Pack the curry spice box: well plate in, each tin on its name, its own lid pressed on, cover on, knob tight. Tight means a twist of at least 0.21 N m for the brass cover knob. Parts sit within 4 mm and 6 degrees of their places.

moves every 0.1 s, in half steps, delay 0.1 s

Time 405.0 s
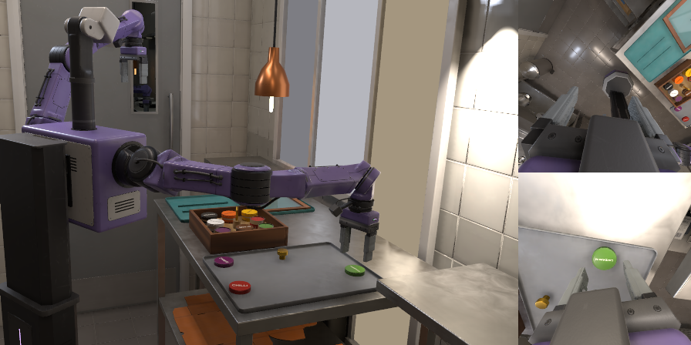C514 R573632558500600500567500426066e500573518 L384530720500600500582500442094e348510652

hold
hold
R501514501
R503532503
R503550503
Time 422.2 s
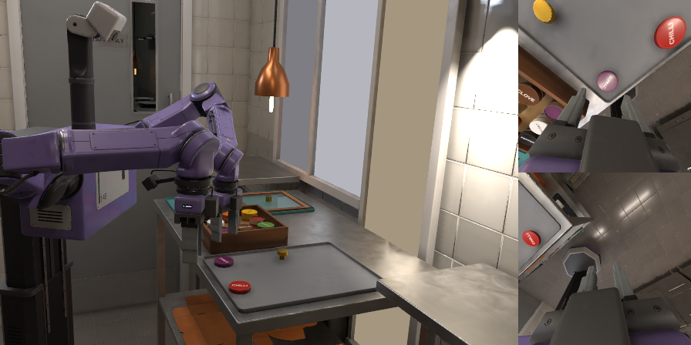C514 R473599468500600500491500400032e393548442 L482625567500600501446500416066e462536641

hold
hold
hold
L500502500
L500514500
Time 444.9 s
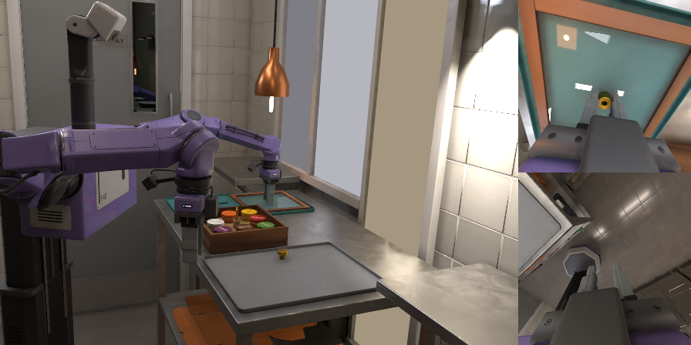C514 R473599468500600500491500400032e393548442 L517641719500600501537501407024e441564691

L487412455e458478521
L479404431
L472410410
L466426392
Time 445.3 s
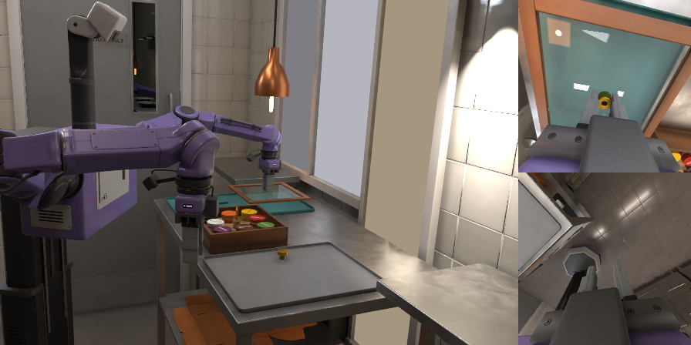C514 R473599468500600500491500400032e393548442 L516628713500600501537501407024e435560694

L463442380e453512523
L461454374e465530521
L460462373e476534516
L458468371497500500500e487522509
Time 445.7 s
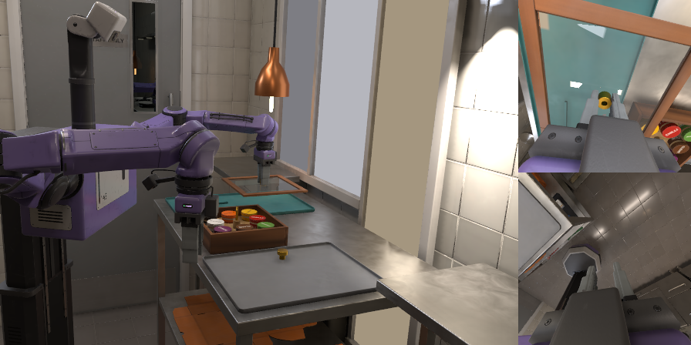C514 R473599468500600500491500400032e393548442 L510617693500600501538501407024e426562698

L460476370e493508504
L458478369e500500500
L458482369
L458482369
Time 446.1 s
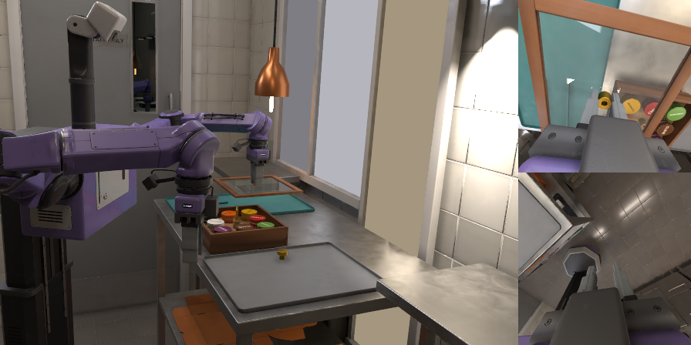C514 R473599468500600500491500400032e393548442 L503613671501600500538500407024e424564699

L458484369
L457484367
L458484369e533444471
L458484374
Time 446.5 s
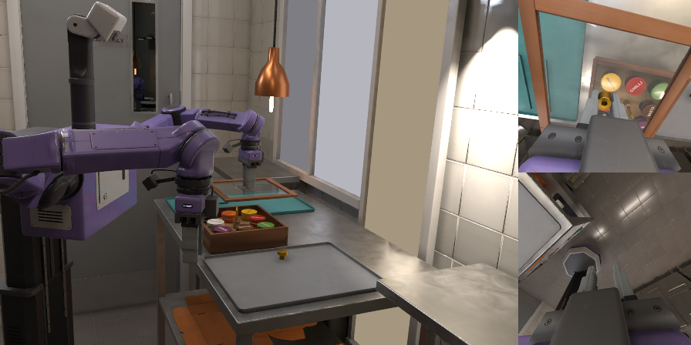C514 R473599468500600500491500400032e393548442 L497611649500600500538500407024e427558697

L462486384
L470492409
L480498435
L488504465
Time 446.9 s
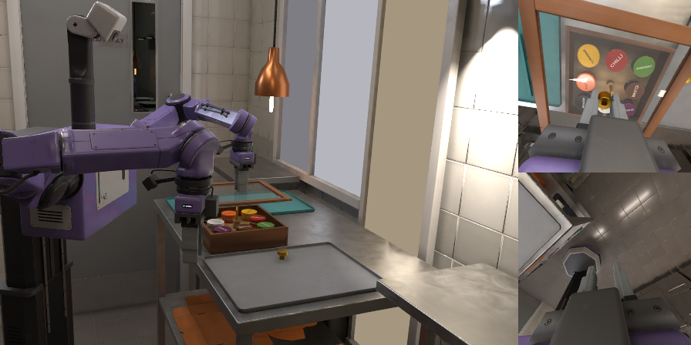C514 R473599468500600500491500400032e393548442 L491608629500600501538500407024e433548691

L494506484
L497506497
L499504499
hold
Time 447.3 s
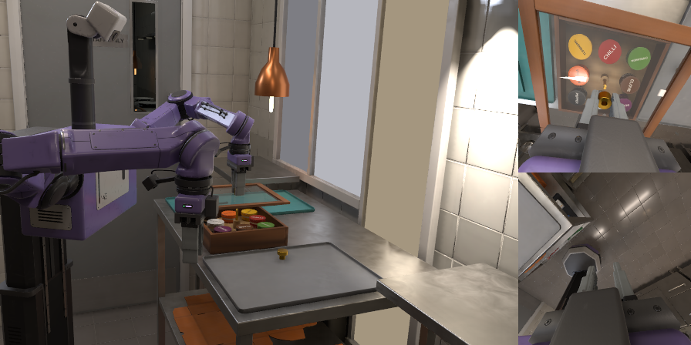C514 R473599468500600500491500400032e393548442 L489610625500600500538500407024e435546689

hold
hold
hold
L497506500
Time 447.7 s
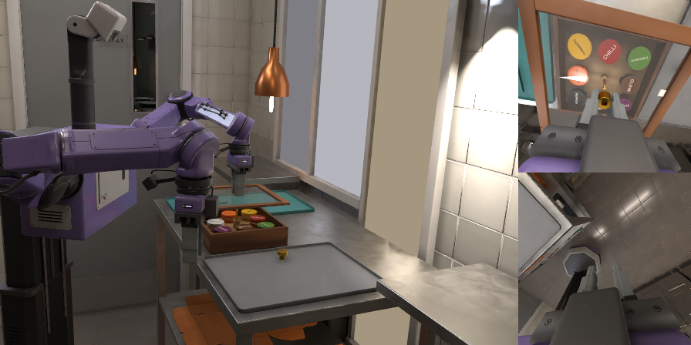C514 R473599468500600500491500400032e393548442 L489610625500600500538500407024e435546689

L497514497500498500500
L497528497
L499534499e508516503
L499534499
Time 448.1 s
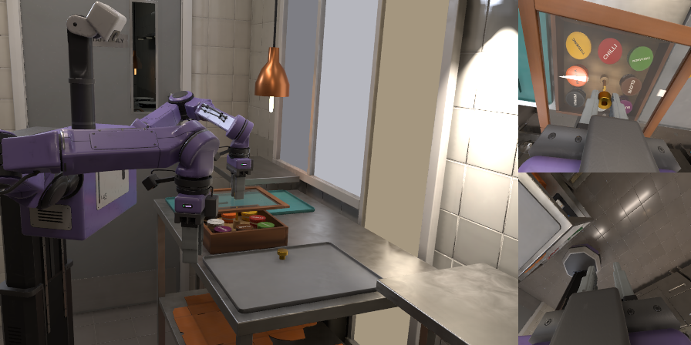C514 R473599468500600500491500400032e393548442 L489613625500600500538500408024e435547689

L500530500
L500524500
L497522500
L497526500
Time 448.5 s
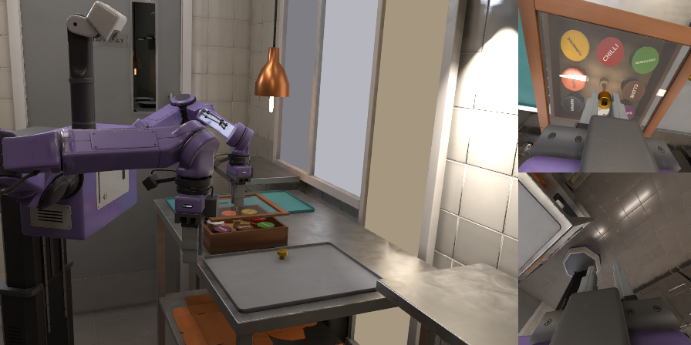C514 R473599468500600500491500400032e393548442 L489619625500600500538500408024e437549689

L497530500
L500532500
L500530500
L500526500
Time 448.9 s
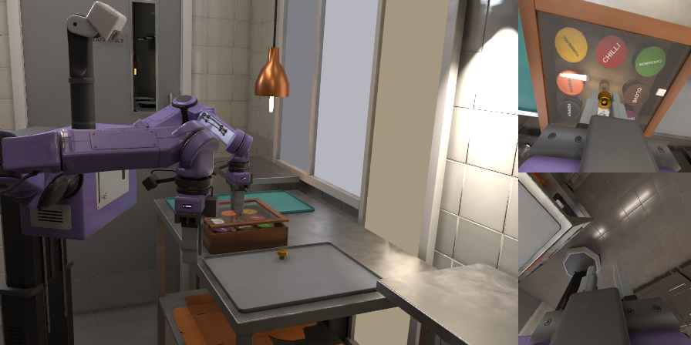C514 R473599468500600500491500400032e393548442 L489624625500600500538500408024e438550689

L500518500
L499510499
hold
hold
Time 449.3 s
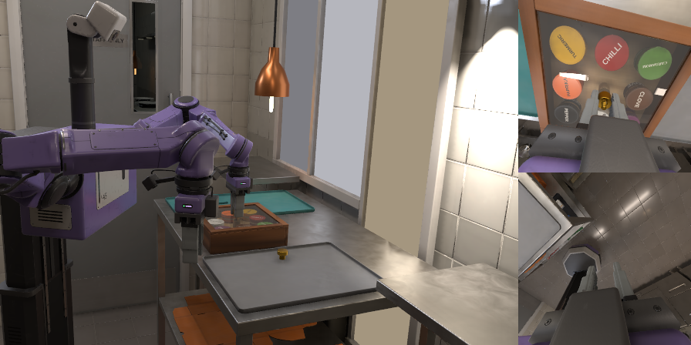C514 R473599468500600500491500400032e393548442 L489628624500600500538500408024e439551688

hold
L500498500
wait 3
L500500500500500500510
hold
hold
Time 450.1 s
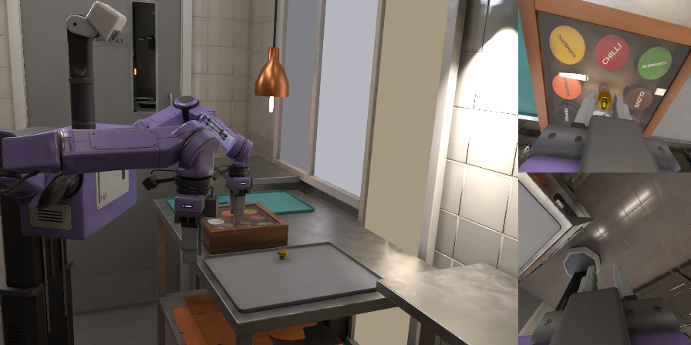C514 R473599468500600500491500400032e393548442 L489627624500600500538500408034e439551688

hold
L500484500
L500468497
L511448482
L525442465
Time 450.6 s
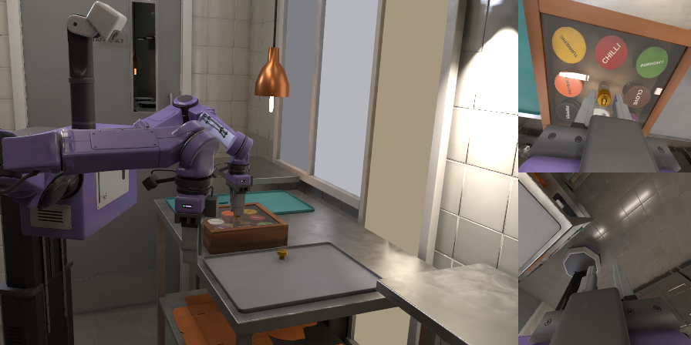C514 R473599468500600500491500400032e393548442 L489624624500600500538500408034e438550688

L548456439
L563480417e567462419
L571508402
L573524398497500500516
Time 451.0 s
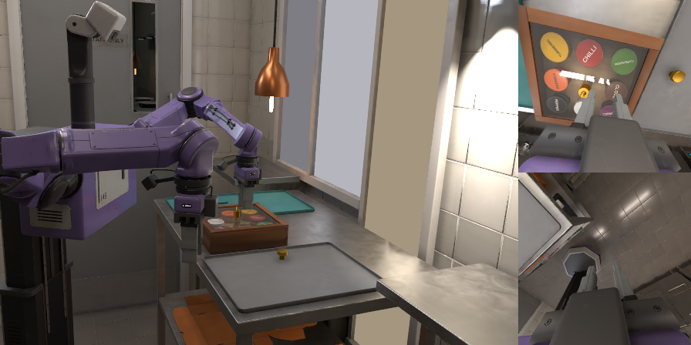C514 R472599468500600500491500400032e393548442 L499618612500600501538501408034e449542675

L573530401
L571532402e570516398
L571534402e563524396
L571534402e557534396
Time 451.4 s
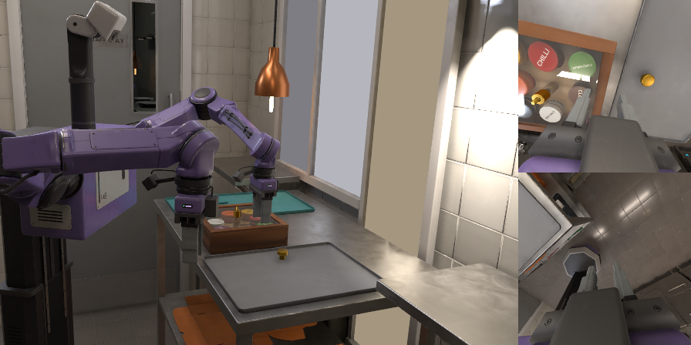C514 R472599468500600499491500400032e393548442 L511623595499600500538500408050e461543657

L568534408e549538398
L562534419e538540407
L545532439e528538429
L529530461
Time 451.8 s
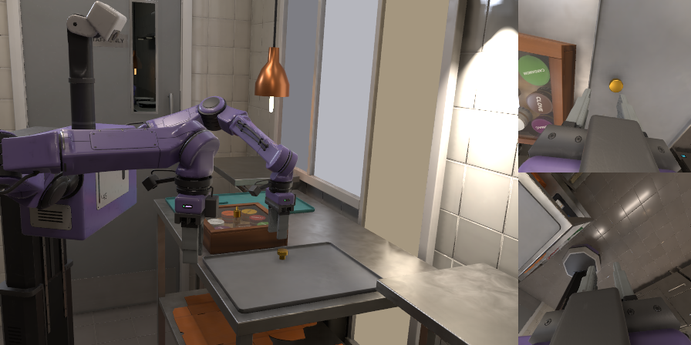C514 R473599468500600500491500400032e393548442 L521628581499600500538500408050e467548644

L515522481
L507516493
L503510500
hold
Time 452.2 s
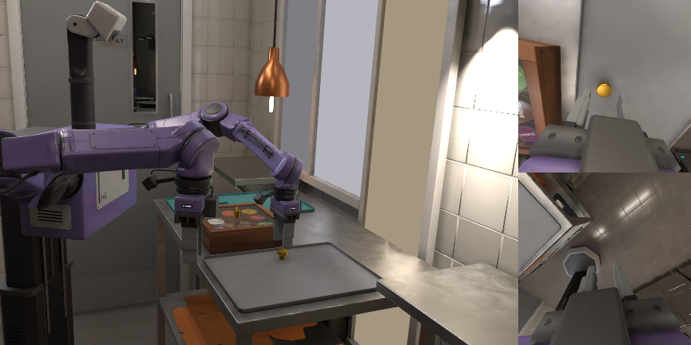C514 R473599468500600500491500400032e393548442 L524632578500600499538499408050e470552637

hold
hold
hold
L501512501
L503524503
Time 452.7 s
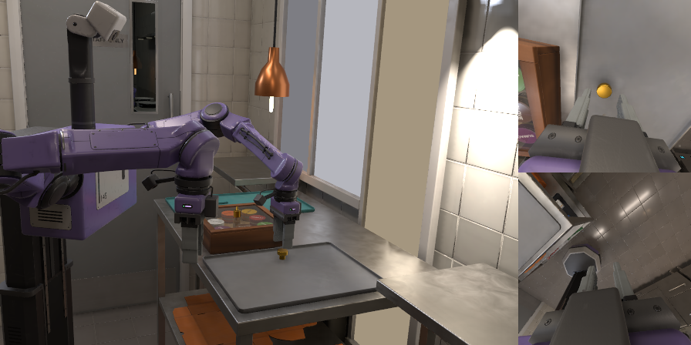C514 R472599468500600500491500400032e393548442 L524633578500600499538499408050e470552638

L503536503503500500500
L503538503
L501534501
L500526503
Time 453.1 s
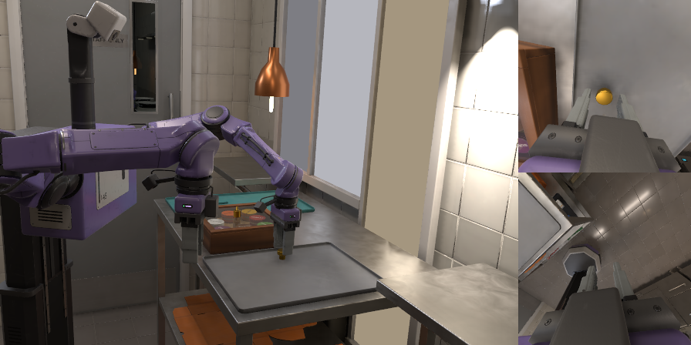C514 R473599468500600500491500400032e393548442 L524639578500600500538500408050e471555636

L500514500
hold
hold
L500500500500500500472
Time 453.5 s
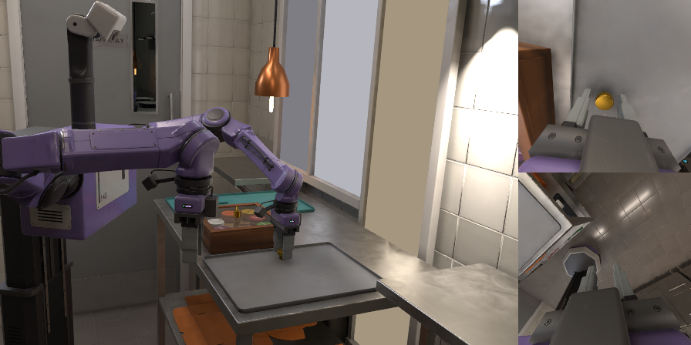C514 R473599468500600500491500400032e393548442 L524641578500600500538500408050e471556636

hold
hold
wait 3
L499482501
L496462504e495484512
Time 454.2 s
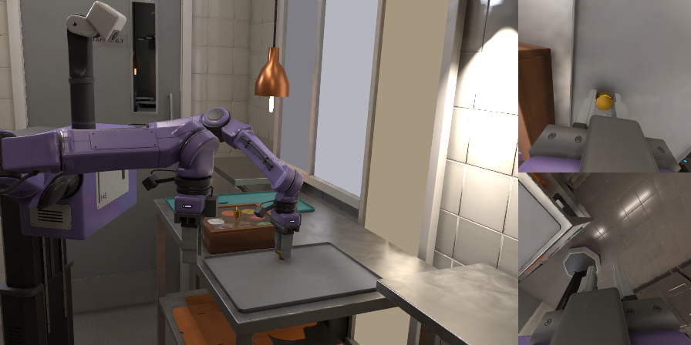C514 R472599468500600500491500400032e393548442 L524641578500600500538500408030e471556636

L489432512500498500500e487466528
L480412526500496500500e479452540
L466402546500492500500e468438560
L452406564500490500500
